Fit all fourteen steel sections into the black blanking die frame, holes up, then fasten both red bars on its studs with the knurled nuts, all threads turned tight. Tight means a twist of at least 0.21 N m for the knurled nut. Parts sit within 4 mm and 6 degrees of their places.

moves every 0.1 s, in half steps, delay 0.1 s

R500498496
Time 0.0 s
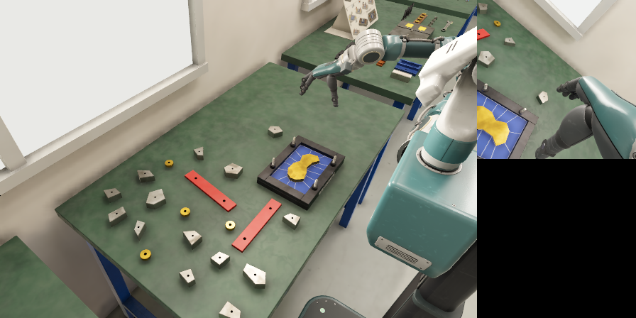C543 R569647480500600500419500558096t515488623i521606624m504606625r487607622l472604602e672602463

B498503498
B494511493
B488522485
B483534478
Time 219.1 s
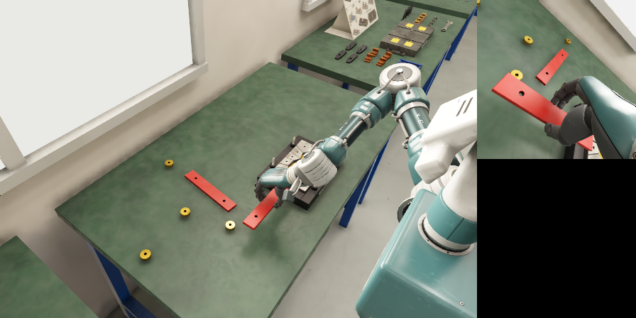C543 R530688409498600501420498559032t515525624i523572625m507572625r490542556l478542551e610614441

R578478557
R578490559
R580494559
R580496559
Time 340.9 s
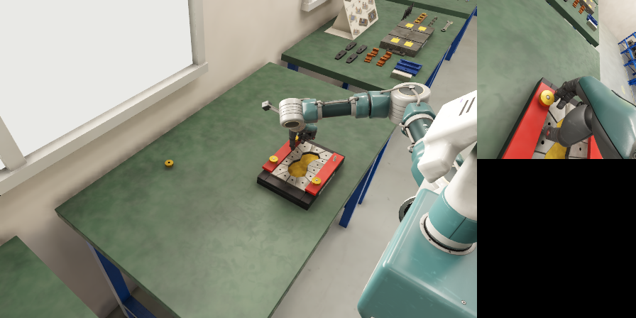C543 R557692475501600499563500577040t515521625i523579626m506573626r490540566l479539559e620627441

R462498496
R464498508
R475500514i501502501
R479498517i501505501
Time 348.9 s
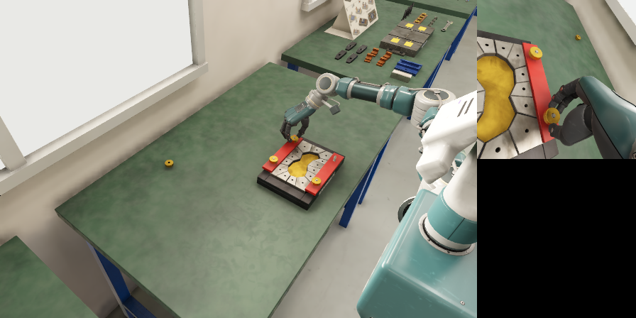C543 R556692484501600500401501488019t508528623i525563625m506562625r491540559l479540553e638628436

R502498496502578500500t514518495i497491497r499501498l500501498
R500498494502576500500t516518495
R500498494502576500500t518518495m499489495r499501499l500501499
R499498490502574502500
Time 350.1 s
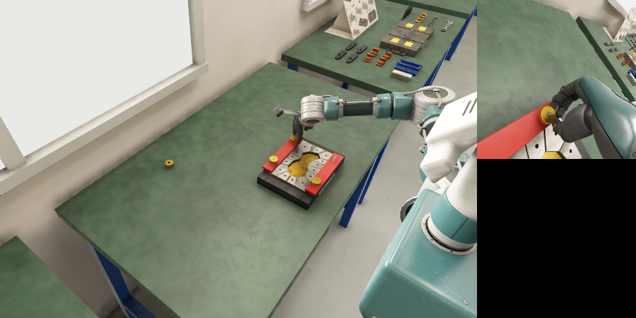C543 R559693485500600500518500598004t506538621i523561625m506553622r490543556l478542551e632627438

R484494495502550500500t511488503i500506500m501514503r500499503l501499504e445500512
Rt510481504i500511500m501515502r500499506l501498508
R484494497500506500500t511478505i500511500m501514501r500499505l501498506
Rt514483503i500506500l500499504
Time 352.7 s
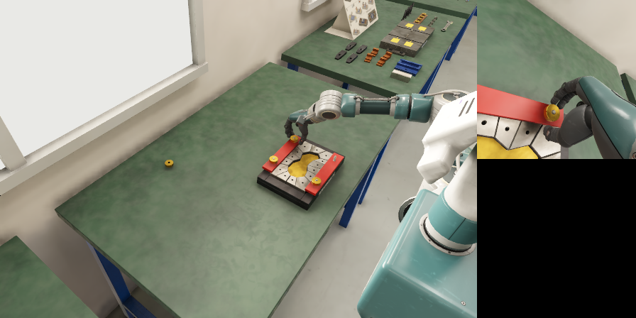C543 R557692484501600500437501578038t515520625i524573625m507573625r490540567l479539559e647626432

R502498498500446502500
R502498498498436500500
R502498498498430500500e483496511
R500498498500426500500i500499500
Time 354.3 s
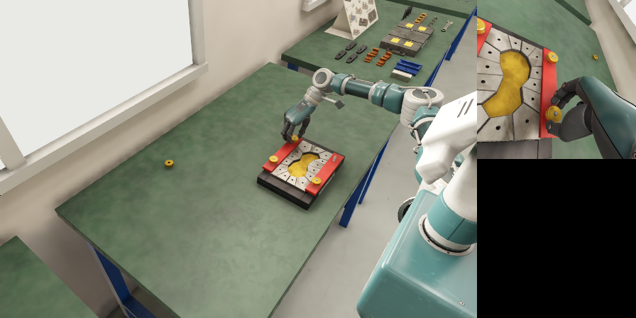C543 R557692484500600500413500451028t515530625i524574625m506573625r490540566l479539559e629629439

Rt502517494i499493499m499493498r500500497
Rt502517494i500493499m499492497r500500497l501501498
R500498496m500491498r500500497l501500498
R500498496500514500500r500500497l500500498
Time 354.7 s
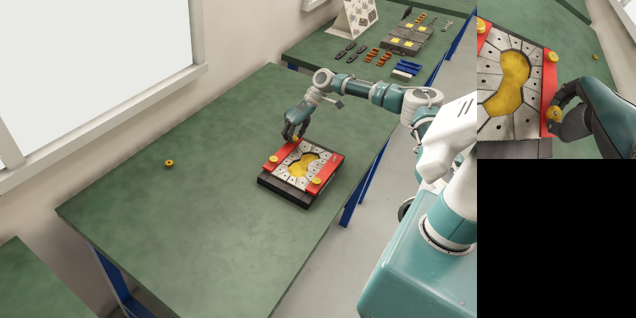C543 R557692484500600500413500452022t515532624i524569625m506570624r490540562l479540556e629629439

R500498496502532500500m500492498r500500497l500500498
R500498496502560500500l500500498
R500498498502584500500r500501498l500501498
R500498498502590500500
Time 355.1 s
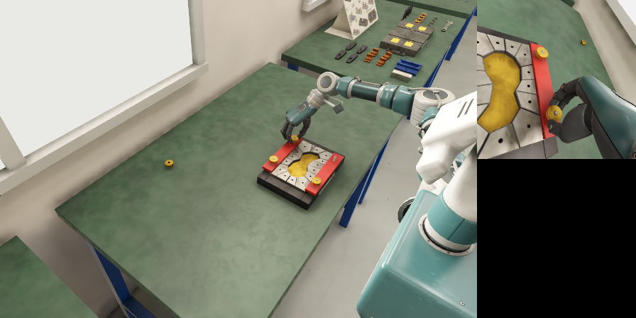C543 R557692484501600500402501480021t512533623i525568625m506570625r490540559l479540553e636628437

R500498500502584502500t507516495r500501498l500501499
R500498498500578502500t509516495i497493498l500501499
R500498496500574500500
R500498494500572500500t511515496i498491498m500496499r499501499l500501499
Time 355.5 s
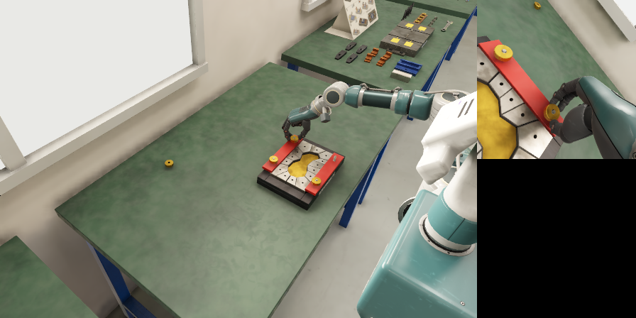C543 R558692485500600500407500537019t509534623i524570625m506566624r490541557l478541552e646626433

R498498494502574500500e504494500
R498498496502578500500t512515495i498490497m500498499r500502499
R496496494502578500500t512512496m500498499
R494496494502568500500t513512496
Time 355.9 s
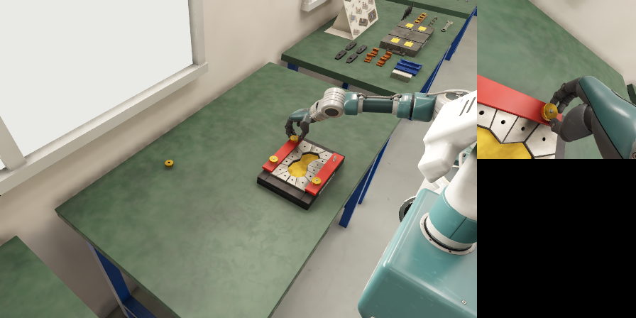C543 R558692485500600500439500579015t510537622i524569625m506564623r490542556l478542551e648626432

R492496493502556500500
R492496493500562500500i499493499
R492496493500582500500t506513496m500498500e442498526
R488496493500596500500t506513496m500497500e422496531
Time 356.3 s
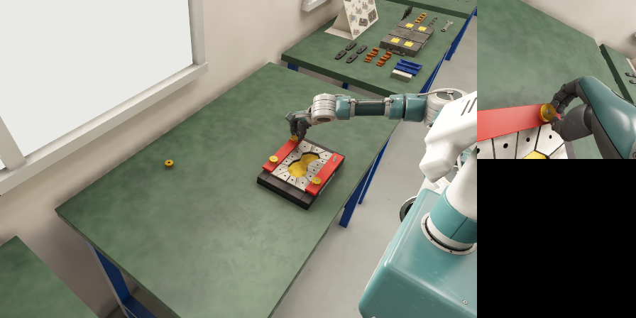C543 R559693485500600500481500598010t510539622i523565624m506563623r490543556l478542551e643626434

R488496495502602500500i500495499e412498530
R490494497502586500500t509505499i500497500m500501500r499500501l501499501
R492496495500562498500t506488504i501504501m500506501r500499504l501498503
R492496495500534500500t507475505i501509501m500510502r500498508l501497506
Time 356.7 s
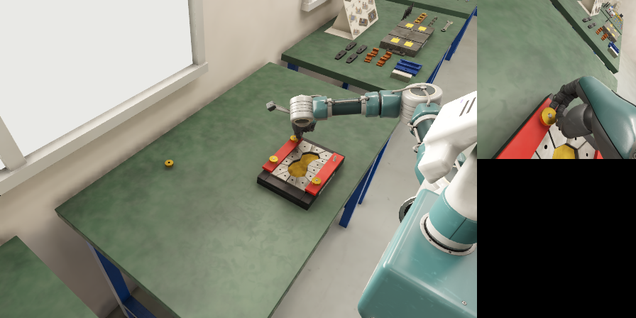C543 R559693485500600501543499590000t506549618i523563624m506562623r490543556l478541551e628626440

R492496495500514500500t507472506i501510501m500510502r500499505l500499505
Rt509468507l500499503
Rt511466506r500500502l500500502
Rt510463505
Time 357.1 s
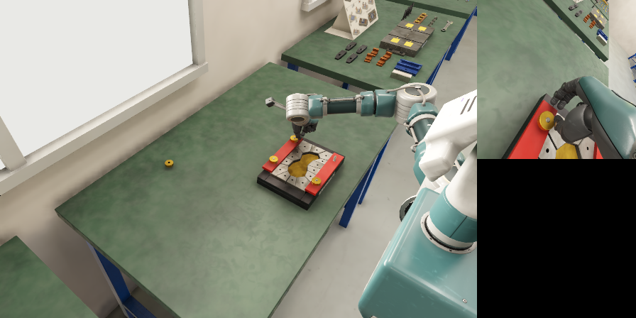C543 R560692486500600502552499585016t507542619i524573625m506573625r490541563l479539557e624626440

Rt512460505r500500502l500500502
Rt514458505r500500502
R479500483496488500500t515455504
R475500480494472500500t516454503r500499501
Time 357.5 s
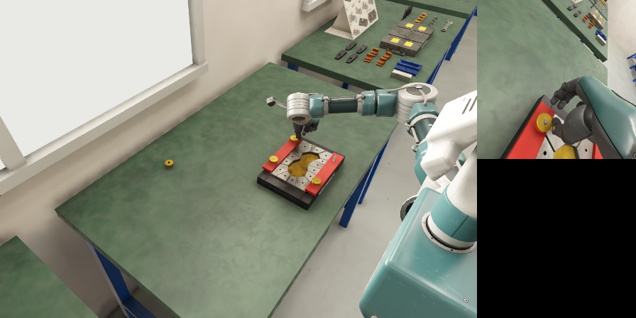C543 R561692486501600502552498585021t509536620i524573625m506573625r490541565l478539559e624626440

R475502478494450500500t520453501
R477504477496430500500t519452500
R476504475496418500500t519453500
R478506473496414500500t513462501m500499500
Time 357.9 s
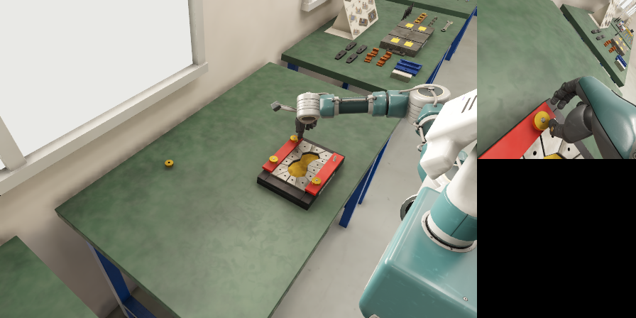C543 R560692486501600500517500599041t515517625i524573625m506573625r490540566l478539559e632626439

R500500496500430500500t495493499i500496500m500495500
R512502507498446502500t489506501
R510502505498468502500t491508501i500496500m500495500
R504500502t496508500i500496500m500495500
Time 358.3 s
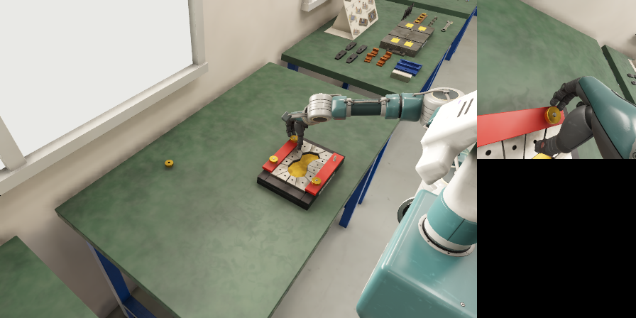C543 R557692484500600499470501595057t518497624i524570625m506569625r490540566l478539559e641626435

Rt498507500i500496500m500495500
Rt499507500i500496500m500495500
Rt500508500i500501500m500495500
Rt500508500m500495500
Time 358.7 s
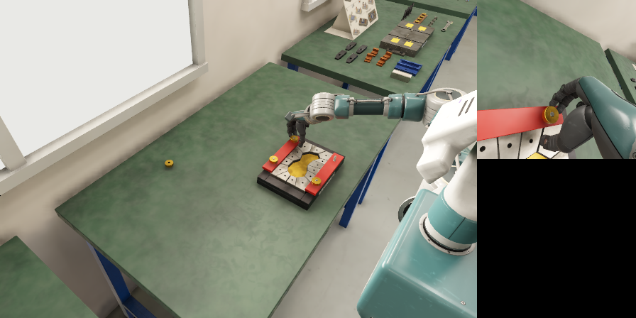C543 R557692484500600499468501595043t515507624i524567626m506563625r490540566l478539559e643626434

Rt500508500m500501500
Rt500507500m500501499
Rt500507500
Rt500507500
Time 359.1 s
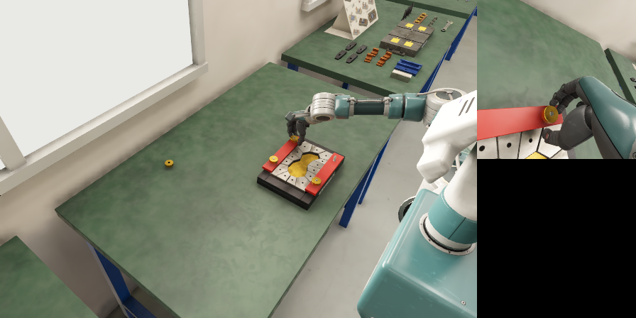C543 R557692484500600499468501595034t515516624i524568625m506563625r490540566l478539559e643626434

Rt500506500
Rt500505500
Rt500505500
R500498496t500505500
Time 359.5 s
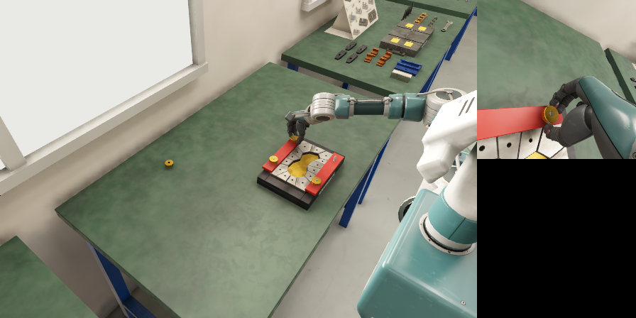C543 R557692484500600499468501595027t515524624i524568625m506563625r490540566l478539559e643626434

R498498496502500498500t500505500
R498498496502512498500t500502500i500499500
R498498496502528500500t501509498i499495499m500495498r500500498l501500499e481496509
R500498498500550500500t501512497i499493499m500493498r500500497l501500497
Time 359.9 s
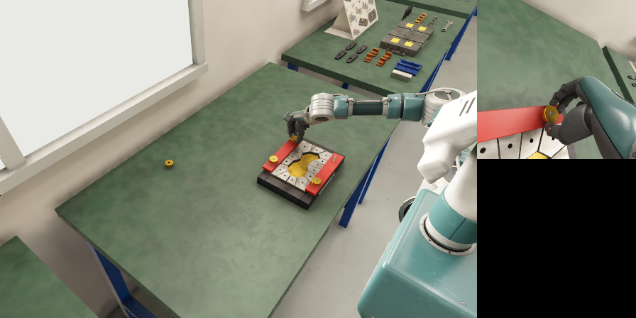C543 R557692484501600500474500596024t515527624i524568625m506563625r490540566l478539559e642626435

R500498498500570500500t502514496i499493498m500493497r500500497
R498498498502580500500t503517495i499492498m500494497r500500497l501500497
R498496498502580500500t506519494i499492497m500493497r500500497e429498523
R500496498502568500500t509522493i498491497m499492497r500500497l500500498
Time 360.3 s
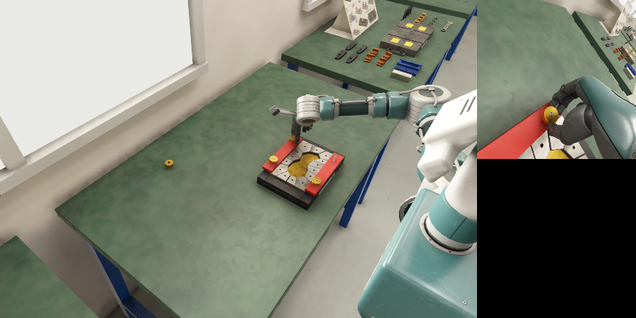C543 R558693484501600499522501598018t510529623i524565625m506560624r490540562l479539556e633627438

R498496500502552500500t511523492i498490497m499492497r500500497l500500498
R496496500502532500500t513524491i498490497l500501498
Rt512520493i498491497m500495498r500500498l500500498
R496494502500504500500t506508498i499496499m500499499r500501500l501500500
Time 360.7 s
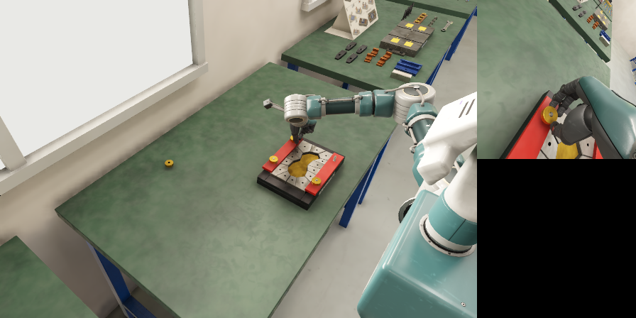C543 R558693484501600500551500586013t508532622i523564624m505556623r490540559l479540553e623626440

Rt500499500i501500500m500502500r500500501l500500501
R494492502t500498500i501501500m500503500
Rt501498500i500502500m500503501l500500501
Rt502498500i500503500m500503500
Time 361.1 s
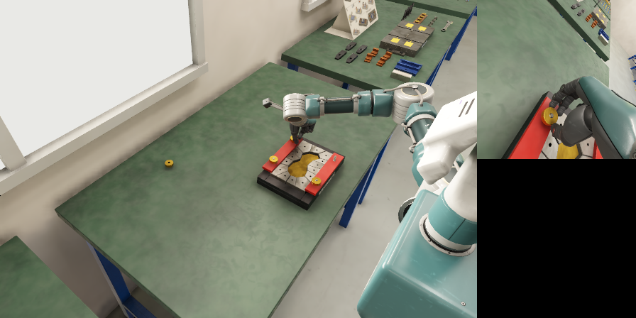C543 R558692484501600499552500586018t505529622i524565624m505558623r491540559l479540554e622626441

R498496498t503497500i500505500m500505500r500500501
Rt507493501i500507500m501513501r500500503l500500502
Rt510493502i500505501m501512502r500501503l500499503
Rt508495502i500502501r499501503
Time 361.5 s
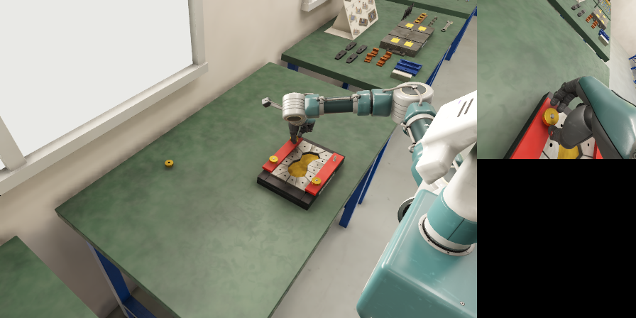C543 R557692484501600499551500586032t510523623i524571624m506568624r491540562l479539555e622626441

R502492498t503499501m500502501r499501503l501499502
R502482496r500500502
R502470496r500500502l500500502
R500462496
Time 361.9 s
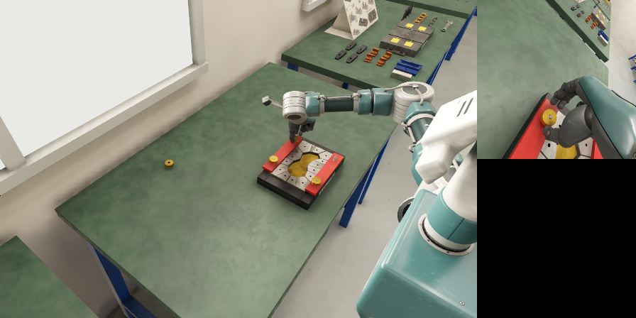C543 R557690484501600499551500586037t515520625i524572625m506573625r490540565l479538558e623626441

R500458498
R500460498l500501501
R500466498
R500472496
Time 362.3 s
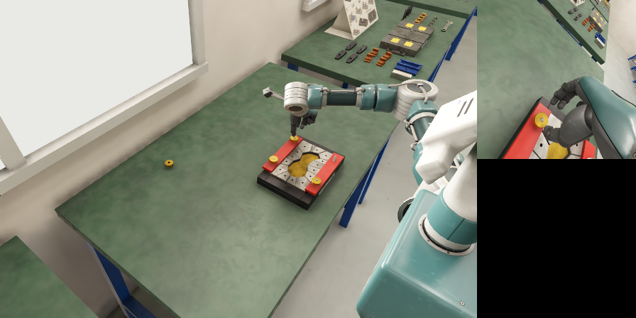C543 R557682484501600500551500586037t515520625i524572625m506573625r490541566l478539560e624624440

R500484496
hold
R500498498
hold
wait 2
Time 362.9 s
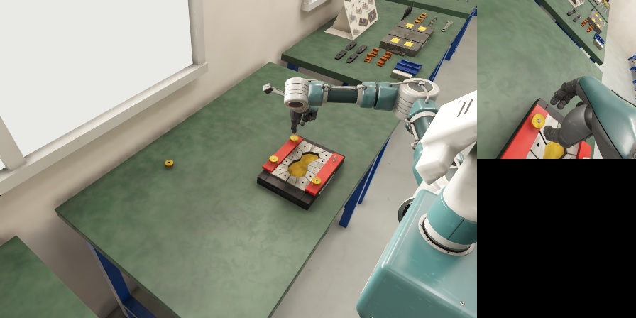C543 R557679484501600499551500586037t515520625i524572625m506573625r490541566l478539560e624623440

hold
R496498496
R492498497
R492500497
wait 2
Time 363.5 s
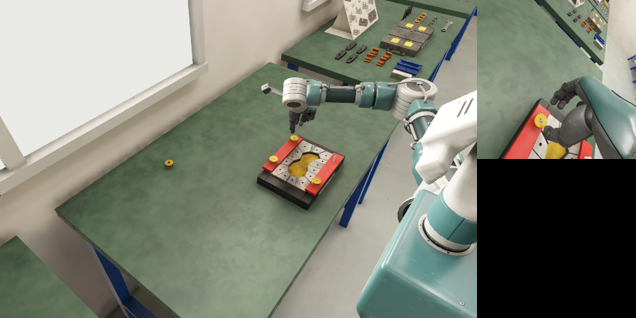C543 R556679484501600499551500586037t515520625i524572625m506573625r490541566l478539560e623623441

hold
B501502505
B502506518
B503511536
B504516553
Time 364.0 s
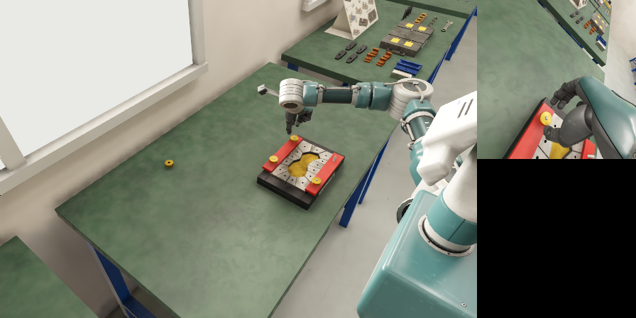C543 R550680483501600499549500587037t515520625i524572625m506573625r490541566l478539560e620623441

B505520563
B506521565
B505519559
B504514547
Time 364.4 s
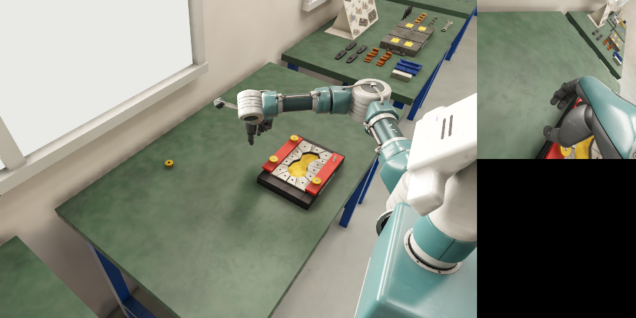C543 R514679467501600500533500595037t515520625i524572625m506573625r490541566l478539560e592623439

B502509530
hold
hold
hold
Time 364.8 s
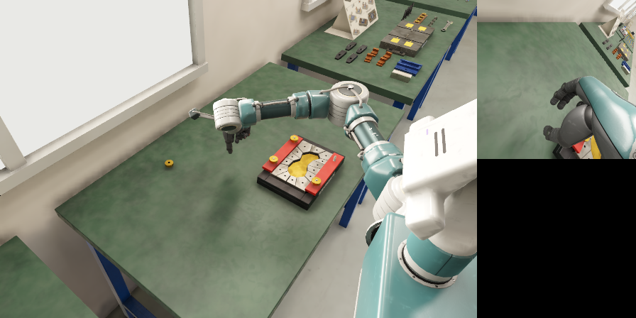C543 R500679458501600500525500597037t515520625i524572625m506573625r490541566l478539560e577623435

R500498496
hold
hold
hold
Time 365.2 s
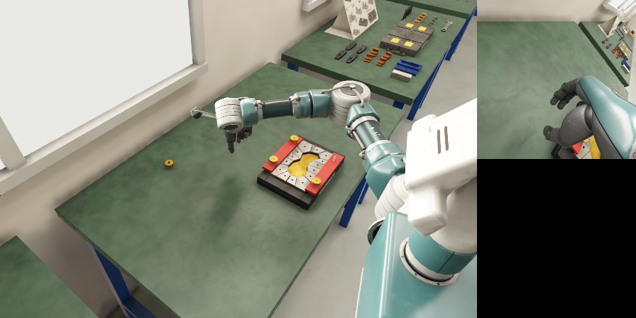C543 R501679459501600500526500597037t515520625i524572625m506573625r490541566l478539560e577623435

hold
R494498498500496500500t500499500i500501500m500501500
R480498499500490500500t500496500i500504500m500504500
R460498501500482500500i500504500
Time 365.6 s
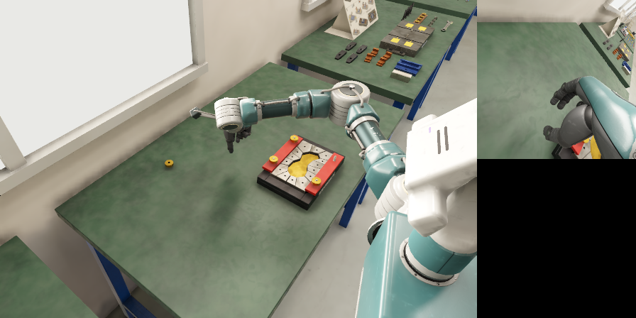C543 R500679459501600500524500597038t515520625i524573625m506573625r490541566l478539560e577623435

R442498504500474500500i500503500
R426500507500466500500
R416500507500460502500
R410502508502458502500e447500487
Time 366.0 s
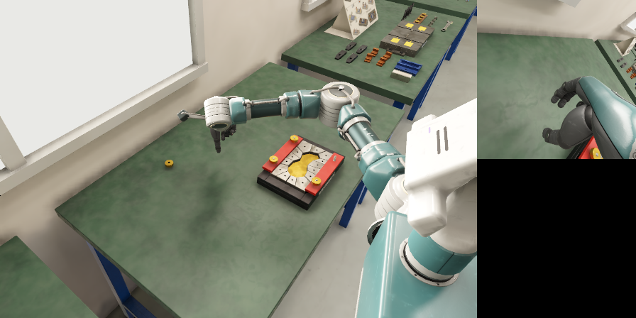C543 R487680460502600499504501600045t515517625i524577625m506577625r490541566l478539560e570623434

R408506508502456502500e445502487
R408518508500456502500e443510484
R410534508500458502500e441518480
R410548508500458502500
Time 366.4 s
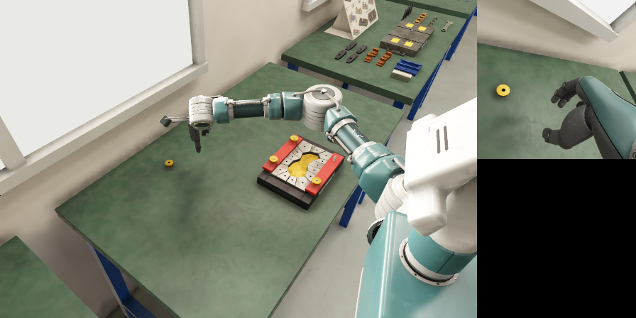C543 R468682462501600499473501596045t515517625i524577625m506577625r490541566l478539560e559624431

R412556508500458502500
R420554507502462502500
R432546504502468502500
R454532501500476504500
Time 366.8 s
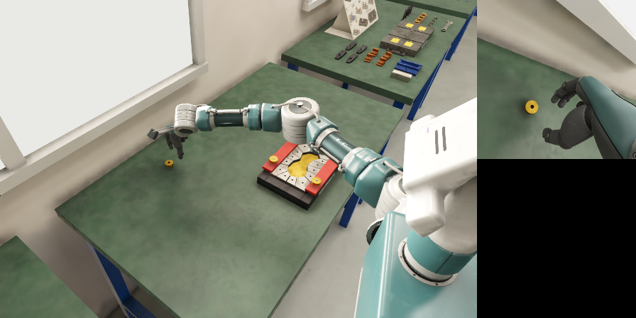C543 R450693465501600500448501585045t515516625i524577625m506577625r490541566l478539560e545630425

R474520502500486504500
R490506501502494502500
R498502496
hold
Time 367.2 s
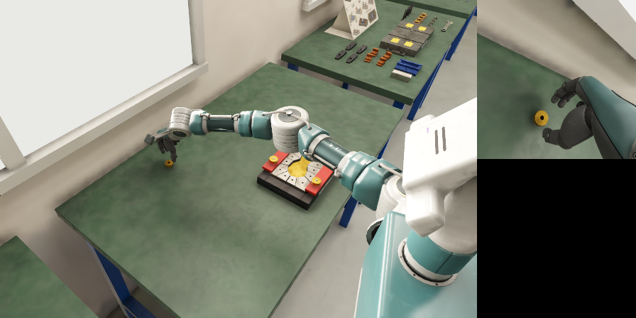C543 R444697465500600500440500580045t515516625i524577625m506577625r490541566l478539560e539634421

hold
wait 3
R504496498
hold
hold
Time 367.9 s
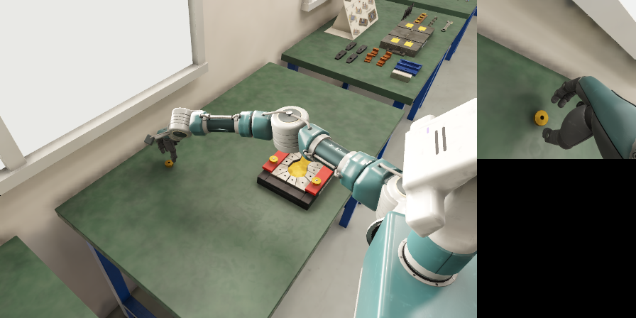C543 R445697465500600500440500580045t515516625i524577625m506577625r490541566l478539560e539634421

R502498496
hold
R498500494
R493502488498498500500
R493514488
R497530492
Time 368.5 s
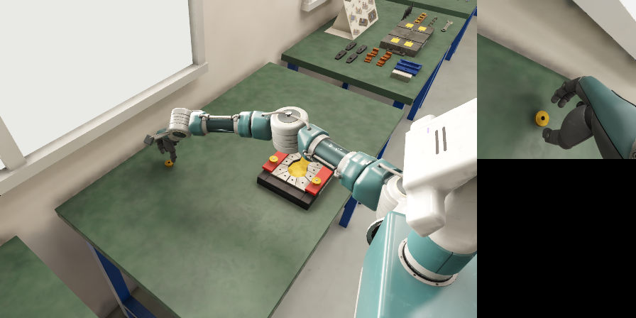C543 R444698465500600500440500580045t515516625i524577625m506577625r490541566l478539560e538635420

R502536494
R504532496
R504520498
R502512496
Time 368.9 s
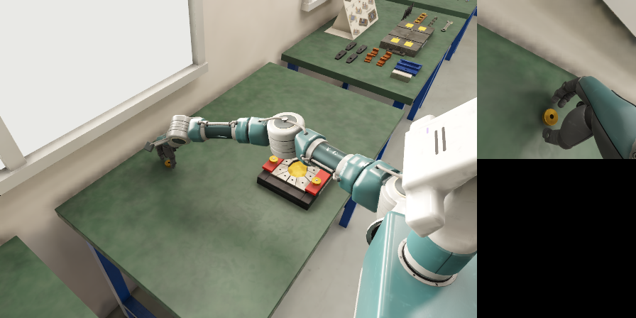C543 R443704464500600499439501579045t515516625i524577625m506577625r490541566l478539560e536638419

R502506496
hold
hold
Rt500504500i500497500m500497500
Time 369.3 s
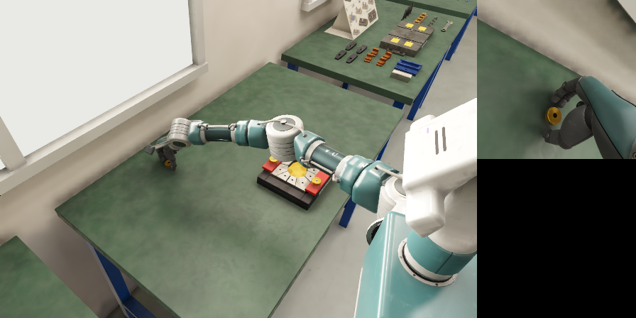C543 R443707464500600499439501579045t515516625i524577625m506577625r490541566l478539560e536639418

Rt500506500i500495500m500495500
Rt500506500i500495500m500495500
Rt500505500i500495500m500495500
Rt500504500i500495500m500495500
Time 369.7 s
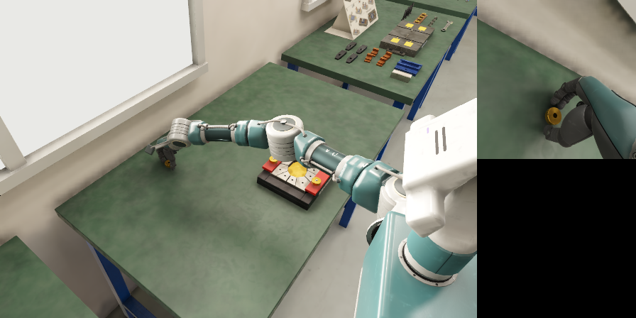C543 R443707464500600499439501579035t515522625i524572625m506572625r490541566l478539560e536639418

Rt500504500i500495500m500495500
Rt500505500i500495500m500495500
Rt500505500i500495500m500495500
Rt500500499i500495500m500501500
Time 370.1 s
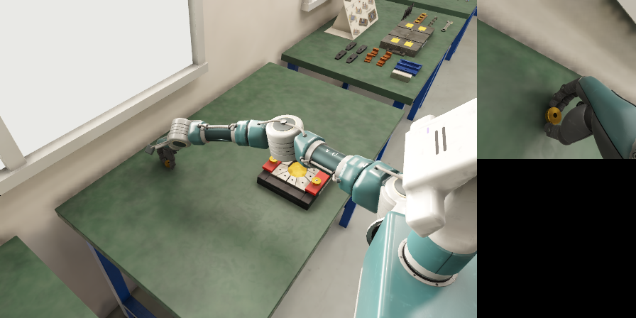C543 R443707464500600499439501579026t515526625i524566625m506567625r490541566l478539560e536639418

Rt500510497i499496498m500496498r500500499l501500499
Rt502520494i498493497m500491496r500500497l501500497
Rt502524493i498491497m500489496
Rr500500497l501500497
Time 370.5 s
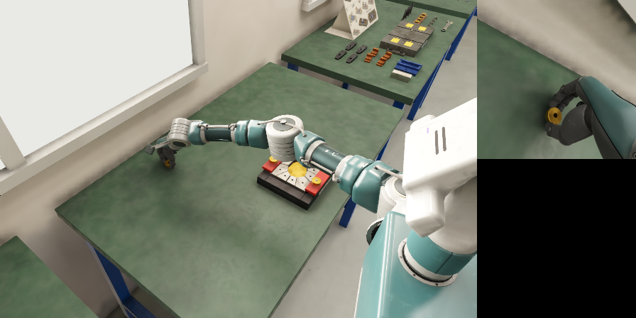C543 R443707464500600499439501580023t515527624i524564625m506566625r490541564l479539559e536639418

Ri499490497m499489496r500500497
Ri499489497l501500498
Rt502522493r500500497l500500498
hold
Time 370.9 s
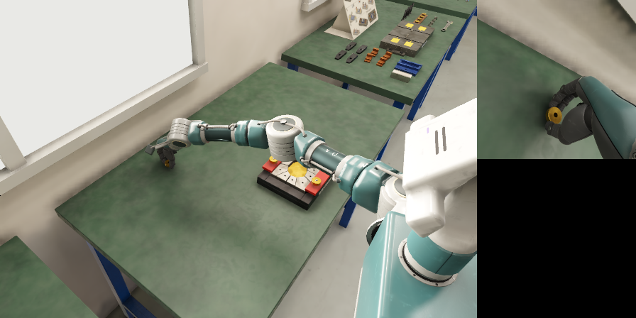C543 R443707464500600499439501579022t515528624i524564625m506566625r490540561l479539555e536639418

R502496496t503523492i498489496m500488495r500501497l500500498
R504488496t503524492m500487495l500501498
R508476496i498488496r500501498e506484508
R524458496500506500500l500501499
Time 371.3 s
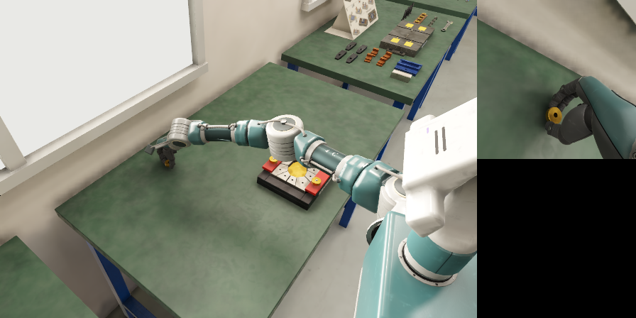C543 R443706464500600499439501579022t515528624i524564625m506566625r490541558l479540553e536639418

R542442497500510500500
R564426496500514500500t503525491r499501499l500501499
R582422495500518500500
R592432494500522500500
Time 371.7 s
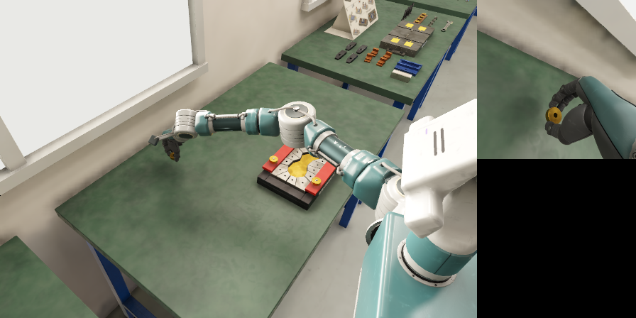C543 R451695464500600500444500583021t515528624i524564625m506565625r490542557l478541552e546632426

R596448494500522500500
R598468494500522498500e578480525
R598484494500524498500e575484519
R598496494498524498500
